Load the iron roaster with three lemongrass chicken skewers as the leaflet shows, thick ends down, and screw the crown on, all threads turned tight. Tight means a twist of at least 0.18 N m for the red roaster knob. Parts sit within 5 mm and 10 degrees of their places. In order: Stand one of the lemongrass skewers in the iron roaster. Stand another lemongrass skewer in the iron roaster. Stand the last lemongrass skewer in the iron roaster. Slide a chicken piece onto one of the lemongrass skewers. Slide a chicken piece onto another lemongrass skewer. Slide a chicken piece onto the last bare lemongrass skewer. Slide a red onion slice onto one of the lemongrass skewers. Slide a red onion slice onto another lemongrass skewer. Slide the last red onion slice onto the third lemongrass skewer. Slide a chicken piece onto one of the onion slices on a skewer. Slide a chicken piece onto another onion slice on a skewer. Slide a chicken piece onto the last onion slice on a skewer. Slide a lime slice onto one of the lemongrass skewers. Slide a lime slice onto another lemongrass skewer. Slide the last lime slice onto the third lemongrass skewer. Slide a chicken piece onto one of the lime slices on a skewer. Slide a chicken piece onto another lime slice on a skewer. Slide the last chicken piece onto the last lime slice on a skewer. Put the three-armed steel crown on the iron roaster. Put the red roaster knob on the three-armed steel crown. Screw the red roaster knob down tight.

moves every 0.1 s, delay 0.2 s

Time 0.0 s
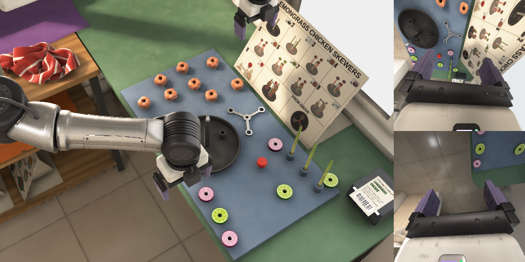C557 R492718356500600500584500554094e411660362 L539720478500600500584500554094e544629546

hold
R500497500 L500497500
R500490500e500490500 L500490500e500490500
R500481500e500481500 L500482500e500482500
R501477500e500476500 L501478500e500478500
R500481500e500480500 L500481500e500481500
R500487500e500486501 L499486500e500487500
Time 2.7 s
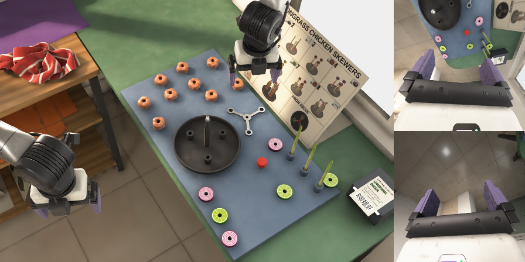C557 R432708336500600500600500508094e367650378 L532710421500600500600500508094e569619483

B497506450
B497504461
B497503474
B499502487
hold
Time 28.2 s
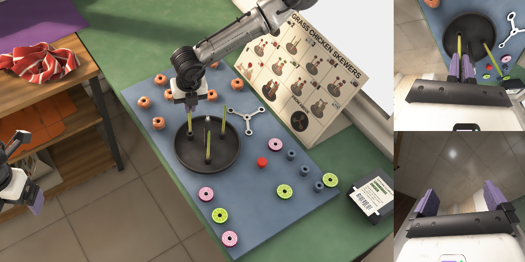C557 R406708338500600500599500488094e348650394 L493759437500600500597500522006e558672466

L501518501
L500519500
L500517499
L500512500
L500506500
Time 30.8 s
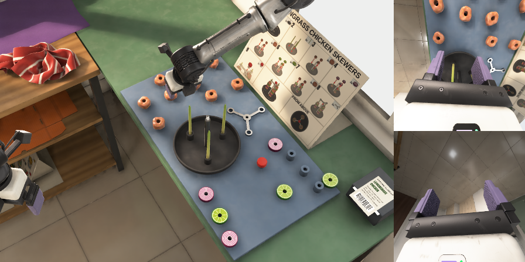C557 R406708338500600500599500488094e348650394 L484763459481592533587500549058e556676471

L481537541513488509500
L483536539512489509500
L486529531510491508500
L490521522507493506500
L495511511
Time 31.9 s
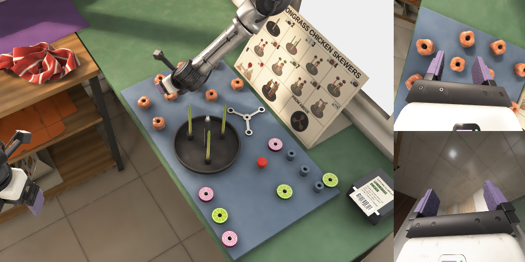C557 R406708338500600500599500488094e348650394 L473785481456577547573500568058e545690481

L501525501
L500522500
L501517499
L501512500
L500506500
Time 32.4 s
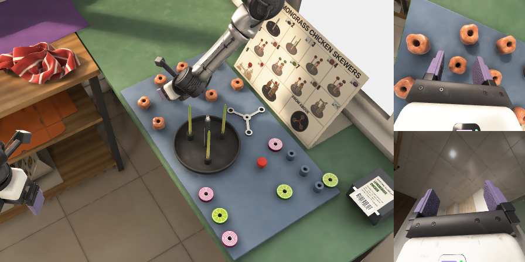C557 R406708338500600500599500488094e348650394 L474795482456577547573500568058e539695481

hold
hold
hold
L501500500500500500476
hold
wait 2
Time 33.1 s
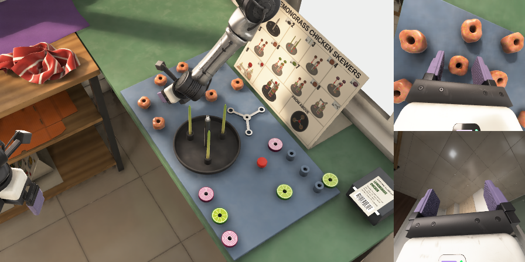C557 R406708338500600500599500488094e348650394 L474797482456577547574500568058e538696481

hold
hold
hold
hold
hold
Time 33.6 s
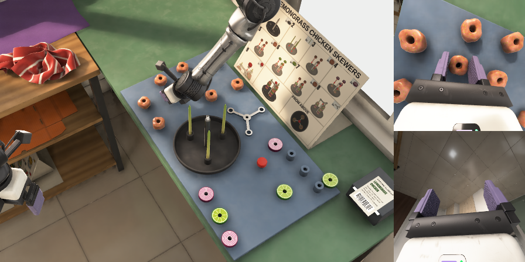C557 R406708338500600500599500488094e348650394 L474797482456577547574500568040e538696481

L499500500500500500492
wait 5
L503486497500498500500
L507471493500496500500
L517463484500491500500e530470493
L523462476500486500500
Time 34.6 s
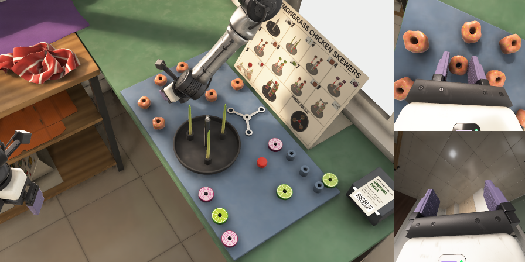C557 R406708338500600500599500488094e348650394 L475791480455577546572500570039e542692481

L527462470500483500500
L529463470500483500500
L529463470500483501500
L528463470500483501500
L529463469500482500500
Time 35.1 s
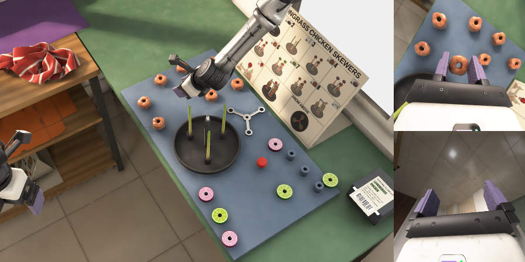C557 R406708338500600500599500488094e348650394 L489772467445577532550500586039e558672477

L529463469500482500500
L530464469500483501500
L530466469500484501500
L532473466500487500500
L533482465500490500500
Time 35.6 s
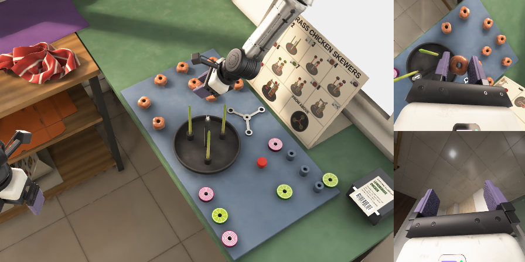C557 R406708338500600500599500488094e348650394 L504753451437577514522500598039e568648468

L529491470500494500500
L522498480
L511500490
hold
L500500499
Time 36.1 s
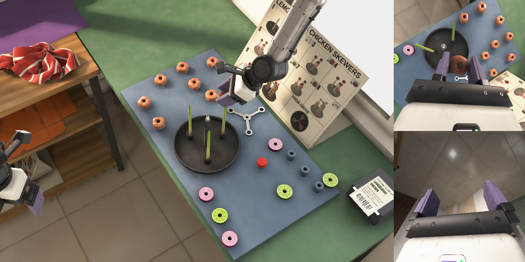C557 R406708338500600500599500488094e348650394 L517749439436577508513500599039e569640462

hold
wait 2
L501508500
L501517500
L500522501
L500525500
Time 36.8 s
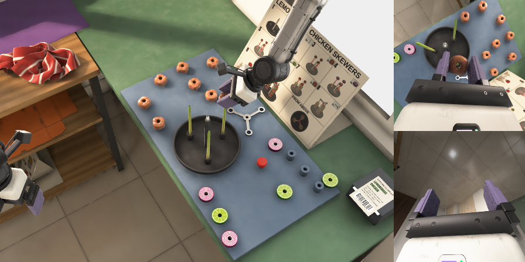C557 R406708338500600500599500488094e348650394 L517751438436577508513500599039e569644465

L500533499
L500543500
L499549501
L500550500
L500545500
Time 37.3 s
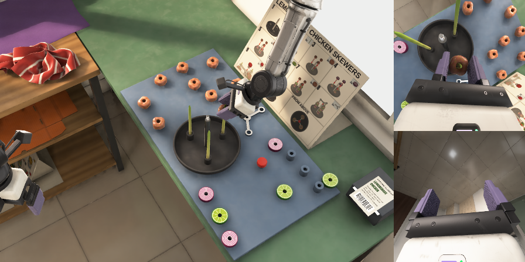C557 R406708338500600500599500488094e348650394 L517766439436576508513500599039e564660472

L500537500
L500526500
L501516500
L501507500
L501502500500500500500
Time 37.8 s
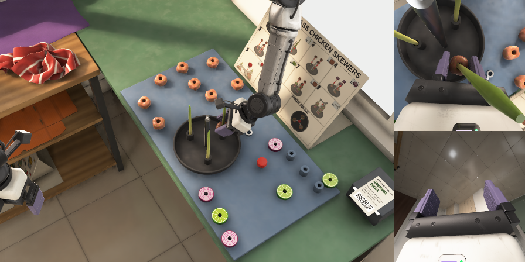C557 R406708338500600500599500488094e348650394 L517787439436576508513500599039e552682475

hold
hold
L500500500500500500517
hold
hold
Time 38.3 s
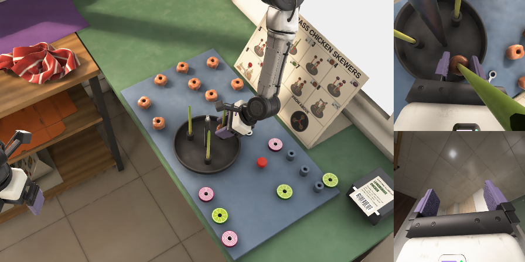C557 R406708338500600500599500488094e348650394 L517788439436577508513500599039e552682475

hold
hold
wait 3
L500483500
L500464500
L503449500
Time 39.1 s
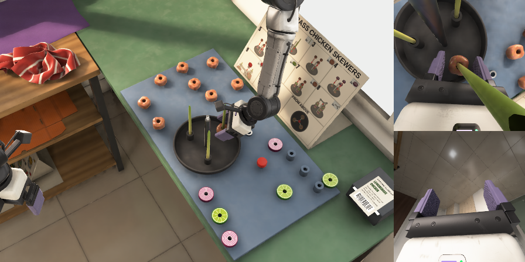C557 R406708338500600500599500488094e348650394 L517788439436577508513500599056e553680475

L501444500e529444489
L499441500
L499441502
L498446513500505501500
L494456525500510501500
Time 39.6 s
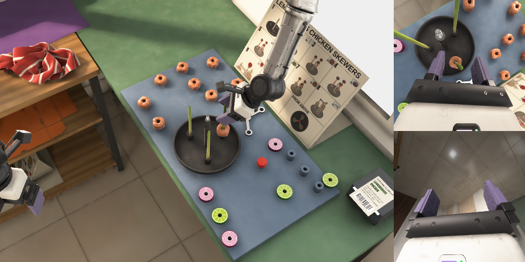C557 R406708338500600500599500488094e348650394 L517761439437577508513500599056e567651469

L492484535500515501500
L491513540500518500500
L491535543501519501500
L493543540501519500500
L494545538500519500500
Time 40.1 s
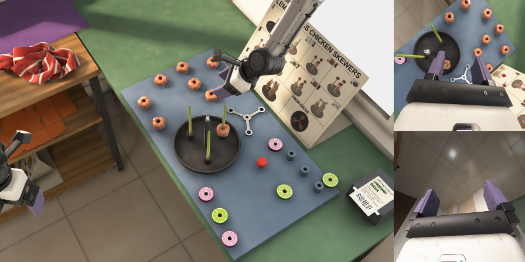C557 R406708338500600500599500488094e348650394 L514750452439577520531500595056e569640464

L494545538500519500500
L494546539500519500500
L494544537500518499500
L495535530500515499500
L497525521500511499500
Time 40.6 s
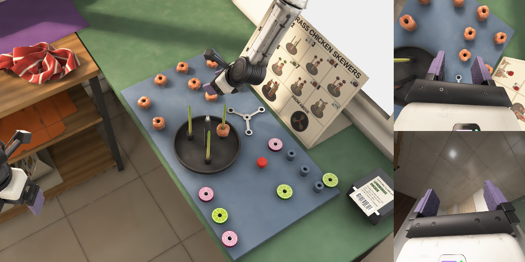C557 R406708338500600500599500488094e348650394 L510776474450576541564501577056e559669481

L499513511
L500505504500502500500
hold
hold
hold
